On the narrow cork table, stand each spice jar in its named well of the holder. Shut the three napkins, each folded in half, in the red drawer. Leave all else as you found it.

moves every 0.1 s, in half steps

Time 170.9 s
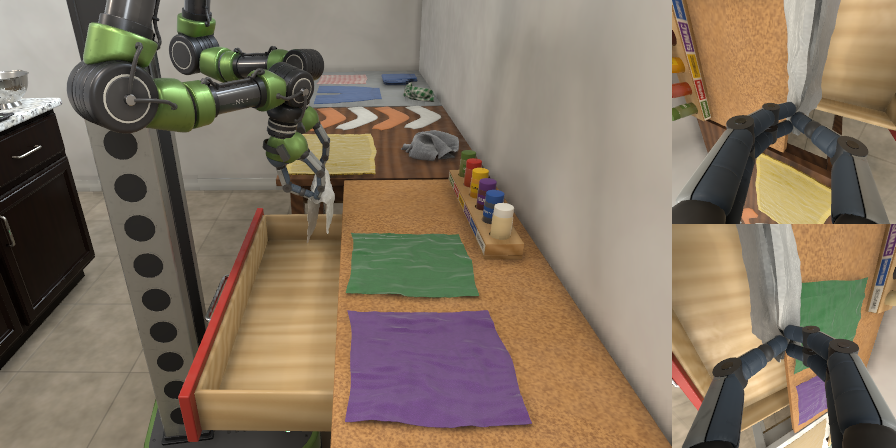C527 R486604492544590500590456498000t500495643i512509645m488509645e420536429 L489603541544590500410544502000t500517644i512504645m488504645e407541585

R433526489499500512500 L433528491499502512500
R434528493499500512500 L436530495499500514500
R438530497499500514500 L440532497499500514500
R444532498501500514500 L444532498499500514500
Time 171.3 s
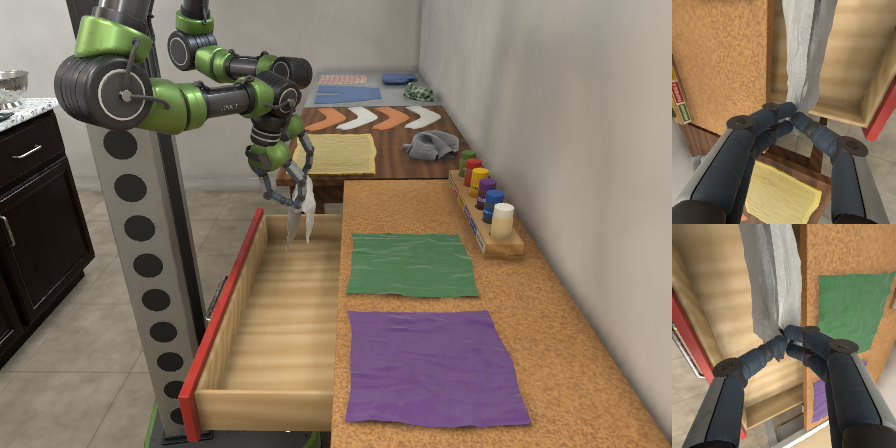C527 R475609491538593499593462499000t500495643i512509645m488509645e421533423 L479607540537593499407537502000t500517644i512504645m488504645e405540590

R448534498501500514500 L448536500501500514500
R454534498501500514500 L454536500501500516500
R458534499501500514500 L460536501501500516500
R464534499501500516500 L464536499499500516500
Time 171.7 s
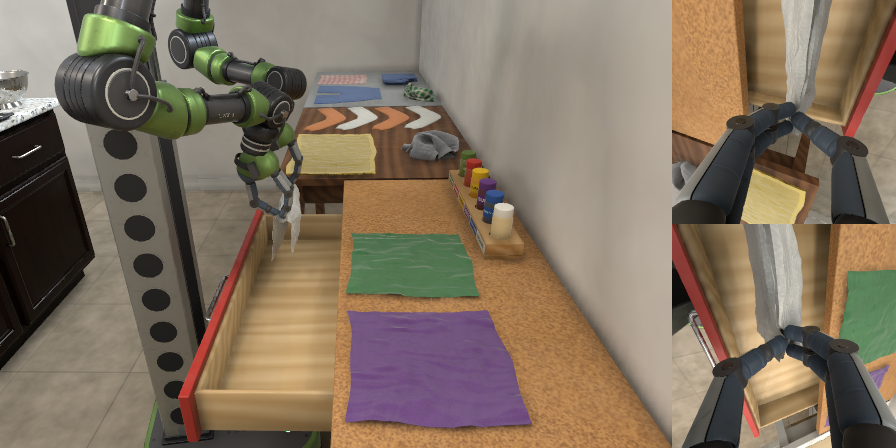C527 R467614490531595500595469498000t500495643i512509645m488509645e423533420 L471613540530595500405530502000t500517644i512504645m488504645e404539592

R468536499501500516500 L470536500499500514500
R474536502501500514500 L474536500499500514500
R478534500501500512500 L480536500501500512500
R482532501499500512500 L484534501501500512500
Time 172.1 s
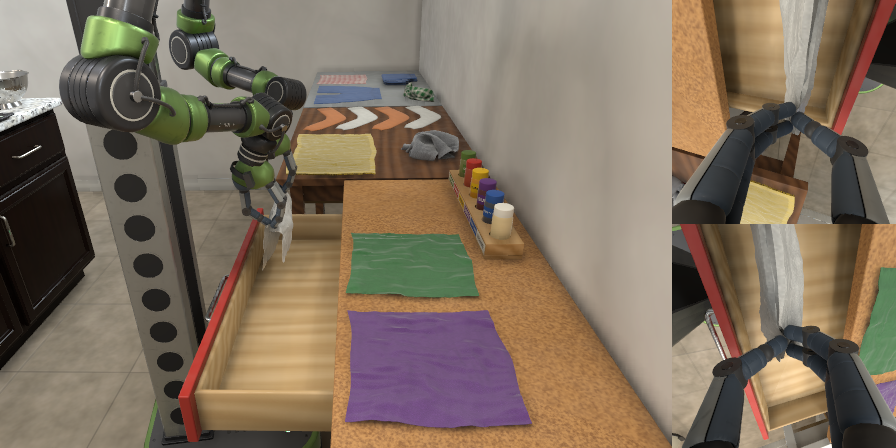C527 R463620490523597500597477498000t500495643i512509645m488509645e424533421 L466619540523597499403523502000t500517644i512504645m488504645e405540591

R486530501499500512500 L486532501501500510500
R488528501499500512500 L488528501499500510500
R490526501501500510500 L490526501499500508500
R492522499501500508500 L494522502499500508500
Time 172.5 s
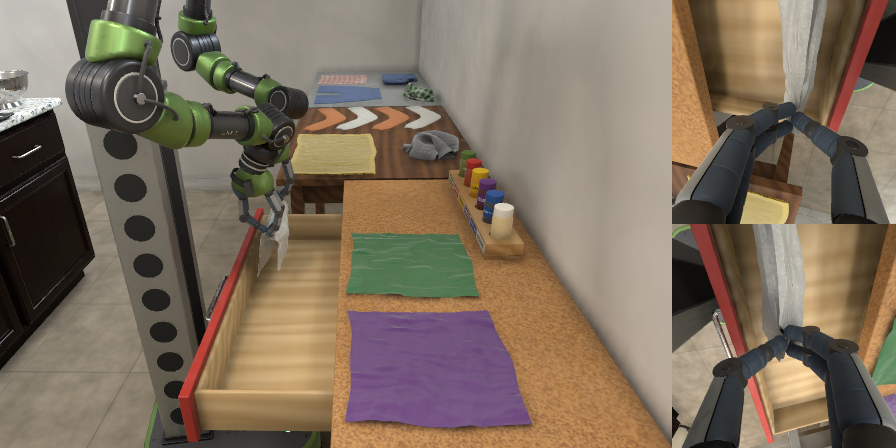C527 R460625491516599500599484498000t500495643i512509645m488509645e424535424 L464624540517599500401517502000t500517644i512504645m488504645e407540589

R494520500502500506500 L496518500
R496512500500500504500 L496512500500500506500
hold
R500502500
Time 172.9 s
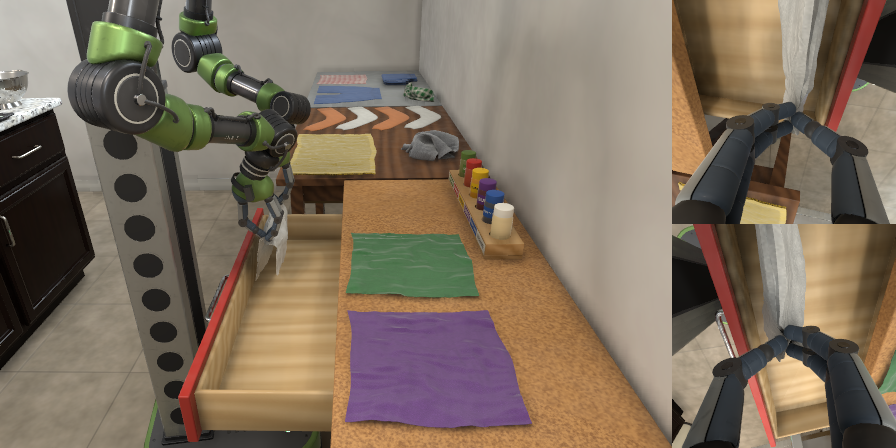C527 R460627490514599500599486498000t500495643i512509645m488509645e424535425 L463626540514599499401514502000t500517644i512504645m488504645e408541588

hold
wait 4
R500500502 L502502502
hold
hold
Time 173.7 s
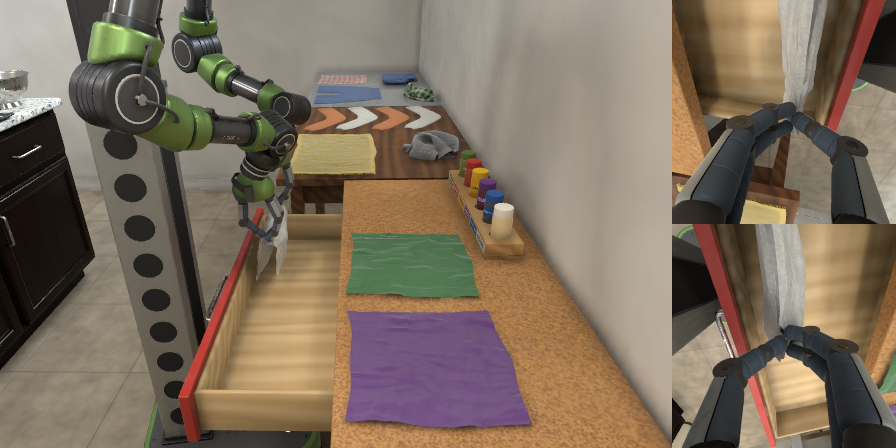C527 R460627491514599500599486498000t500495643i512509645m488509645e424535426 L464627540514599499401514501000t500517644i512504645m488504645e408541588

hold
R500500500
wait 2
R494502502500500504500 L494502502502502502500
R486504503499500508500 L488504503501502508500
R480508504501500512500 L480510504501500512500
